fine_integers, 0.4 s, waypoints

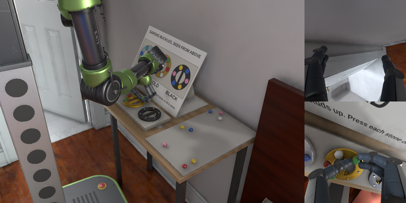R 371 47 25, 0 0 -100, 55 -84 0, 11, tips 0 -15 129, 12 14 130, -12 14 130. L 452 762 259, 42 63 -66, -16 -66 -73, 126, tips 0 75 145, 12 -74 147, -12 -74 147. Base. Camera -102 -991 749, 38 75 -54, 89 -45 -1
37055,4669,2516,-30091,-9014,3,1136,0,-1458,12943,1152,1426,13020,-1151,1350,13038,45155,76161,25929,-22932,4073,-4196,12610,0,7518,14543,1152,-7409,14653,-1151,-7409,14653,0,0,0

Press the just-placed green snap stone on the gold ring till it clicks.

37141,4527,3124,-30114,-8942,9,1556,0,-1695,12933,1151,1584,13025,-1152,1492,13043,45206,76214,25873,-22881,4083,-4173,12610,0,7519,14542,1151,-7410,14652,-1151,-7410,14652,33,19,3
